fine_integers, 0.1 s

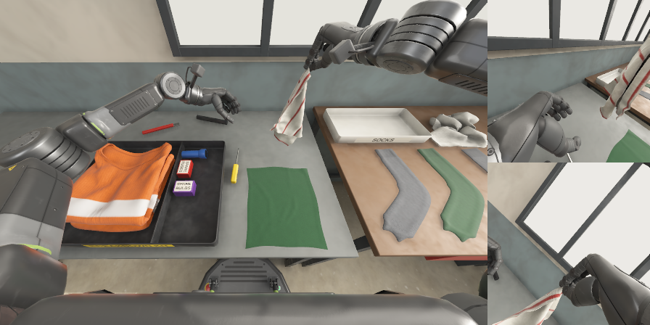R 565 -181 368, 52 16 -84, 79 27 55, 0, tips 15 42 124, 25 49 125, 5 42 122, -10 43 56, -22 42 51. L 586 35 195, -22 -64 -74, -94 35 -2, 45, tips 15 -17 125, 21 -77 125, 4 -77 125, -13 -78 122, -27 -80 109. Base. Head 0 50. Camera 95 -1 560, 60 0 -80, 0 -100 0
56455,-18144,36832,15844,22079,6447,0,1459,4223,12355,2547,4939,12548,530,4186,12197,-1006,4263,5587,-2194,4182,5078,58628,3477,19503,14100,-20431,5790,4516,1522,-1674,12459,2096,-7678,12533,402,-7701,12499,-1266,-7796,12185,-2728,-7978,10892,0,0,0,17,8742

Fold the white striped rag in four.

55680,-17446,38216,15641,22140,6816,59,1962,7401,10652,1758,3098,11657,418,3104,11467,-1004,4246,5592,-2129,4098,5141,57882,3854,19756,14275,-19272,6404,4510,1532,-1641,12462,2094,-7683,12581,401,-7693,12502,-1271,-7808,12179,-2726,-7983,10890,-8,18,2,27,8740
